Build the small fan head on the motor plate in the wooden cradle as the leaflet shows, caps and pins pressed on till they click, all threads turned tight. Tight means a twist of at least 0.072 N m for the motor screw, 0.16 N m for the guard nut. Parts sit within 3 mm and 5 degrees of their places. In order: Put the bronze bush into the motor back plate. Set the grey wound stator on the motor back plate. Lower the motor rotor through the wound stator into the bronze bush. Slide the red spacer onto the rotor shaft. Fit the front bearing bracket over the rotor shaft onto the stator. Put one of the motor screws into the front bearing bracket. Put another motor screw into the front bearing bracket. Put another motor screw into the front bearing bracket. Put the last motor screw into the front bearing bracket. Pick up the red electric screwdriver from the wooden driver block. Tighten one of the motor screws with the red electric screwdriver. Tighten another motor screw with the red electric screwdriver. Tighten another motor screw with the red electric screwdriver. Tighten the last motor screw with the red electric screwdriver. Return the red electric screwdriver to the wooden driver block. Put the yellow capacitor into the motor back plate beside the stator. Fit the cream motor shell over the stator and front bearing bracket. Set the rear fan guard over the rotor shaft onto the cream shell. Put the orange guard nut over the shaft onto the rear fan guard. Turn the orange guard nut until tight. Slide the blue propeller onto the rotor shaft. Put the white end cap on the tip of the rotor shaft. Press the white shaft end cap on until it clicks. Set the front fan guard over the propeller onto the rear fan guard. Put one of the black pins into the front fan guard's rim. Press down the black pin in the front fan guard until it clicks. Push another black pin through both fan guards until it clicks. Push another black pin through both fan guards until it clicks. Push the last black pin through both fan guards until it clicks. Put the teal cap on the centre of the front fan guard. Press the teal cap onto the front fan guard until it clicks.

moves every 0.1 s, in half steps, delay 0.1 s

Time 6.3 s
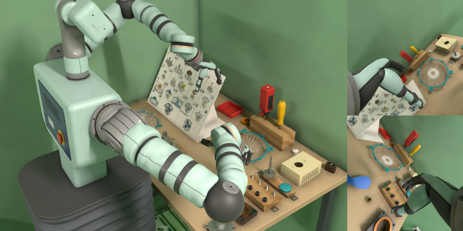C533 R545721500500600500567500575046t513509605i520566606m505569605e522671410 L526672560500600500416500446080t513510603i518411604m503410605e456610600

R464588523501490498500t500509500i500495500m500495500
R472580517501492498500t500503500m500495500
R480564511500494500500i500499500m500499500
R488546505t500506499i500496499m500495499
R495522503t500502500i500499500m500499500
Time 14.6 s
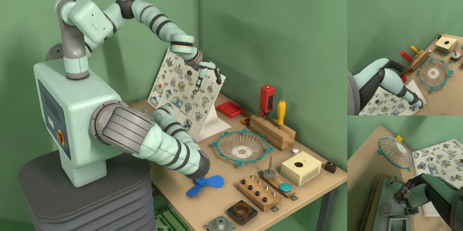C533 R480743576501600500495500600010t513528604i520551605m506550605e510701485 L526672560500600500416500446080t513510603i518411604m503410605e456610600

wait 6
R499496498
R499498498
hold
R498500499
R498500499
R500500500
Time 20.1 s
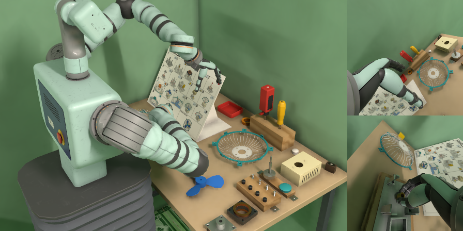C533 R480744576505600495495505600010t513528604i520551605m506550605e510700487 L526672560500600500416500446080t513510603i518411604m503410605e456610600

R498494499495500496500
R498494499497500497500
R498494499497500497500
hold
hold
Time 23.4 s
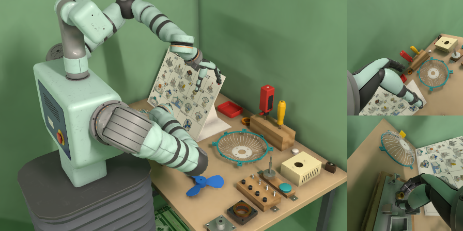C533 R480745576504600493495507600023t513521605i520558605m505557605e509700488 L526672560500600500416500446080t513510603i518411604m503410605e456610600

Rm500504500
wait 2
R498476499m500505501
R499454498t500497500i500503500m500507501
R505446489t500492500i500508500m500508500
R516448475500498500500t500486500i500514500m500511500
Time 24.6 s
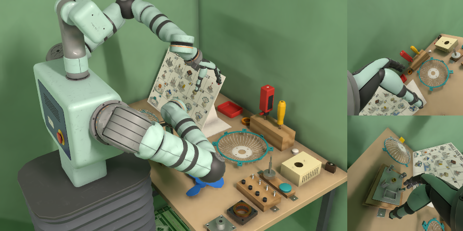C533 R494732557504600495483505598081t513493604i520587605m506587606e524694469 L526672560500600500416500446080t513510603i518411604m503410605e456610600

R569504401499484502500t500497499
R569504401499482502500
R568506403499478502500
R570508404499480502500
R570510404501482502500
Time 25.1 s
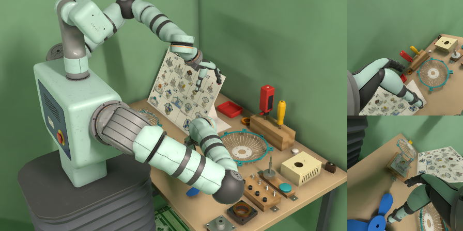C533 R511733533504600497467504594081t513490603i520589605m506589605e530686444 L526672560500600500416500446080t513510603i518411604m503410605e456610600

R569510401501482502500
R568508403499482502500
R570508404499480502500
R569510406499480502500e482474447
R568510405499482502500
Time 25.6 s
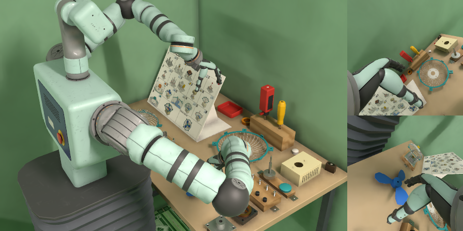C533 R533737504502600499449502586081t513490603i520588605m506589605e528673419 L526672559500600500416500446080t513510603i518411604m503410605e456610600

R568508405499482502500
R563506412499484502500
R553508426499486502500
R533512451500490500500
R516514475
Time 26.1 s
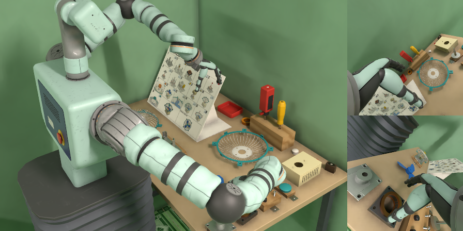C533 R548740483500600501437499578081t513490603i520588605m506589605e525670412 L526672559500600500416500446080t513510603i518411604m503410605e456610600

R505508491
hold
hold
hold
hold
hold
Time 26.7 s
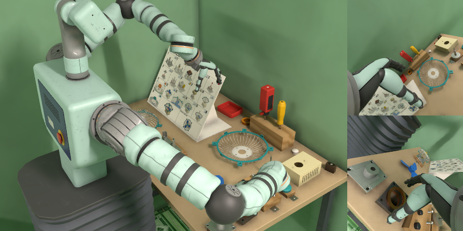C533 R549741482500600500437500578081t513490603i520588605m506589605e525670412 L526672559500600500416500446080t513510603i518411604m503410605e456610600

hold
hold
R496496501
R495496503
R497496503
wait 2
R498514501
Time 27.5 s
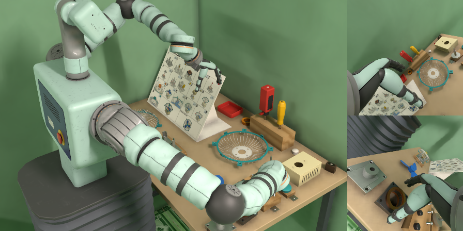C533 R549741482500600500437500578081t513490603i520588605m506589605e525670413 L526672559500600500416500446080t513510603i518411604m503410605e456610600

R495530503
R495532503500498500500
R496526501
R496514501
hold
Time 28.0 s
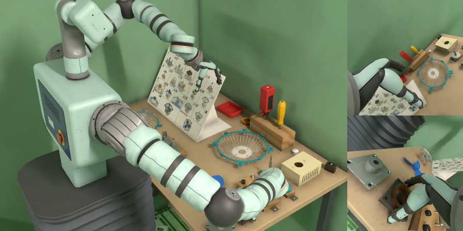C533 R549749483500600500437500577081t513490603i520588605m506589605e524675415 L526672559500600500416500446080t513510603i518411604m503410605e456610600

hold
Rt500507502i500497501m500497500
Rt500510501i500495501m500495500
hold
Ri500496500m500496500
Rt500498500i500496500m500496500
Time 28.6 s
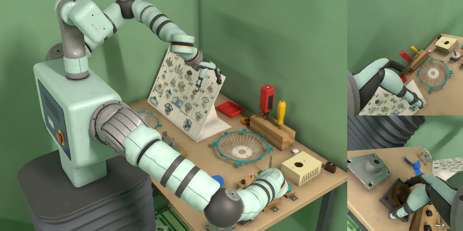C533 R549749482500600500437500577074t513497604i520583606m505585605e524675415 L526672559500600500416500446080t513510603i518411604m503410605e456610600

R498496501i500496500m500495500
Ri500496500m500495500
Ri500499500m500495500
Ri500502500m500495500
Rt500504501i500499500m500499500
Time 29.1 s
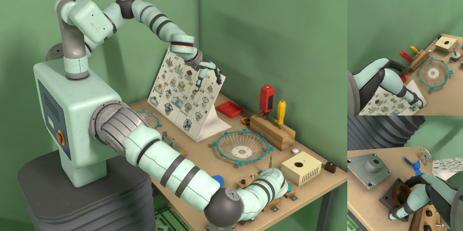C533 R549749483500600500437500577072t513495604i520580606m505579605e524675415 L526672560500600500416500446080t513510603i518411604m503410605e456610600

Rt500515502i499494501m500495500
Rt500526501i499487501m500489499
Rt501534498i499483500m500483498
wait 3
R492478506m499483498
R485458516
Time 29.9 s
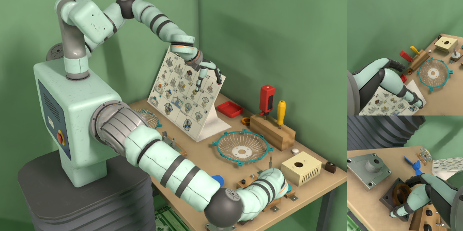C533 R549749483500600500437500577066t513500605i520578606m506578605e524675415 L526672559500600500416500446080t513510603i518411604m503410605e456610600

R470452539500502500500
R455454562
R440460582500502500500
R429468594500504500500
R426474597
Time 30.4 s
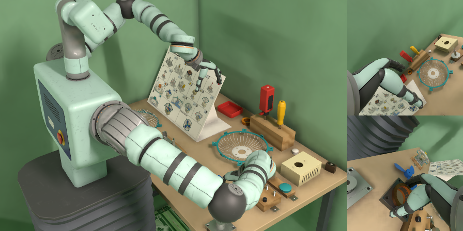C533 R538739498500600499438501578066t513499605i520578606m505578605e528674419 L526672559500600500416500446080t513510603i518411604m503410605e456610600

R425478599502504501500
R425478599
R425478599502504501500
R424478601
R424478601502502501500
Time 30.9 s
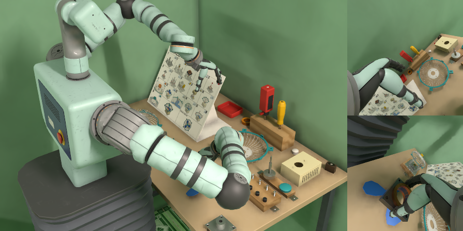C533 R518734525500600500441500581066t513500605i520578606m505578605e532681439 L526672559500600500416500446080t513510603i518411604m503410605e456610600

R425478599500504500500
R425478599500504500500
R424480601502504501500
R425484599
R425486599502504499500
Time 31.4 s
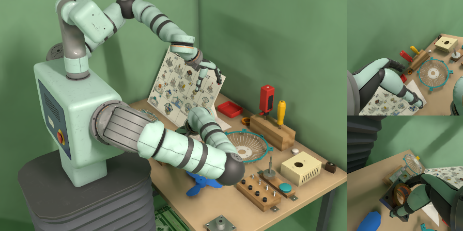C533 R499731551500600499443500582066t513500605i520578606m505578605e532684462 L526672560500600500416500446080t513510603i518411604m503410605e456610600

R426490597
R436494581502502501500
R452502563502502501500
R470514537
R485522516
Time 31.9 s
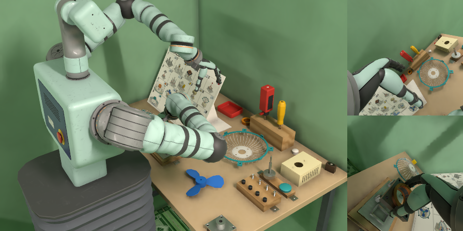C533 R481731576500600500445500584066t513500605i520578606m505578605e521687490 L526672560500600500416500446080t513510603i518411604m503410605e456610600

R497516503
R501502498
hold
hold
hold
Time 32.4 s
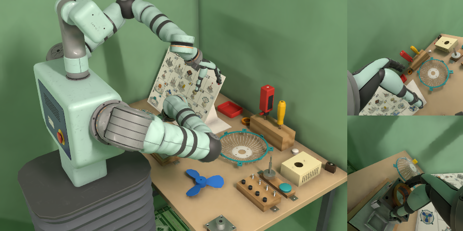C533 R480735577500600500445500584066t513500605i520578606m505578605e520688490 L526672560500600500416500446080t513510603i518411604m503410605e456610600

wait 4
R499494496
hold
hold
hold
R499498498
R501502498
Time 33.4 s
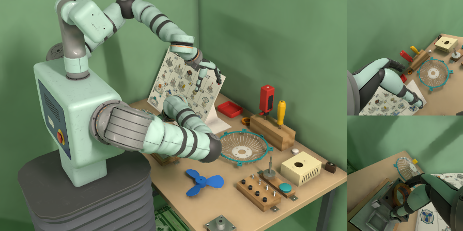C533 R480735577500600500445500584066t513500605i520578606m505578605e520688490 L526672560500600500416500446080t513510603i518411604m503410605e456610600

R501502498498502499500
R499500498
R499498498
R499498498
R499500498
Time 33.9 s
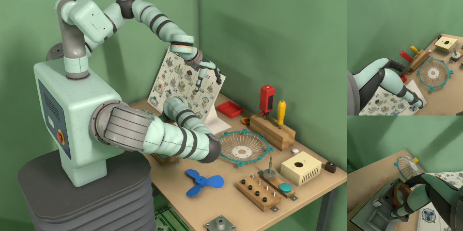C533 R481736576500600499446501584066t513500605i520578606m505578605e519689490 L526672560500600500416500446080t513510603i518411604m503410605e456610600

hold
R499494498
hold
hold
hold
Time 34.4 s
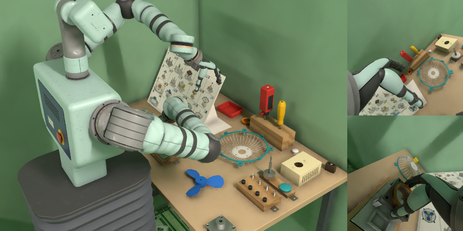C533 R481736576500600499446501584066t513500605i520578606m505578605e519689490 L526672560500600500416500446080t513510603i518411604m503410605e456610600

Rt501530498
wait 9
R498494499502498501500
R496494501
hold
hold
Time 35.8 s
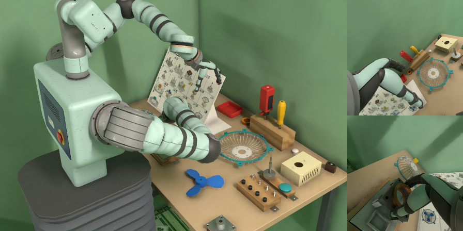C533 R480736577500600500445500584066t513499605i520578606m505578605e519689490 L526672560500600500416500446080t513510603i518411604m503410605e456610600

hold
R499496498
R499498498
R499498498
hold
hold
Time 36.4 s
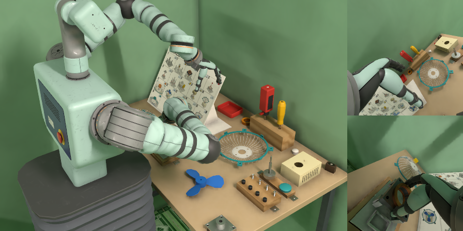C533 R480737577500600500445500584066t513499605i520578606m505578605e519689490 L526672560500600500416500446080t513510603i518411604m503410605e456610600

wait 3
R499496498501500496500
R497496497505498491500
R497496497507498492500
R497494497
hold
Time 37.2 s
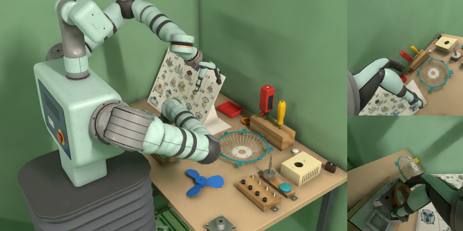C533 R480737577504600503445500583066t513499605i520578606m505578605e519690489 L526672560500600500416500446080t513510603i518411604m503410605e456610600

hold
R498508499501500498500
R498520499
R499516498
R499506498
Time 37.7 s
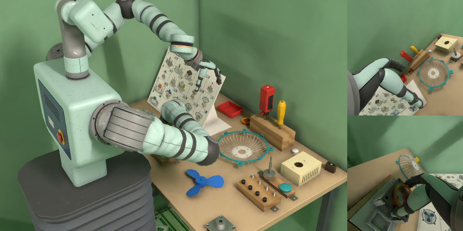C533 R480741577505600503445500583066t513499605i520578606m505578605e518691489 L526672560500600500416500446080t513510603i518411604m503410605e456610600

R498500499
R498496499500502500500
hold
R499496498
hold
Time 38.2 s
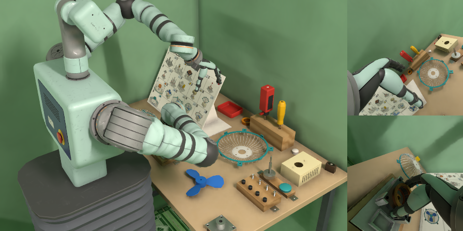C533 R480742577505600503446500584068t513498605i520579606m505579606e517692489 L526672560500600500416500446080t513510603i518411604m503410605e456610600

hold
R499498498t500515501i499492501m500492500
Rt500501500i500500501m500499500
Rt500499500i500501500m500501500
Rt500499500i500501500m500501500
Rt500498500i500501500m500502500
Rt500498500i500502500m500502500
Rt500494499i500504500m500508500
Rt500495499i500504500m500507500
Rt500497499i500504499
hold
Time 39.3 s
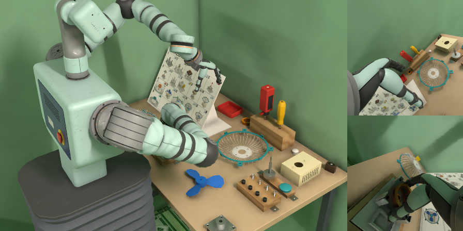C533 R480742577505600503446500584081t512491604i520586605m505588606e517692489 L526672560500600500416500446080t513510603i518411604m503410605e456610600

Ri500502499
Ri500503499
Ri500504499
hold
hold
R498480499i500501500
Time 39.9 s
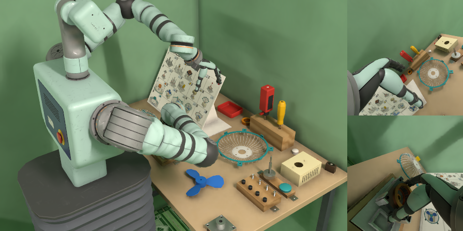C533 R480742577505600503446500584081t513491604i520587605m505588606e517692489 L526672560500600500416500446080t513510603i518411604m503410605e456610600

R498462499
R499454498
R499456498
R501470498
R499488498
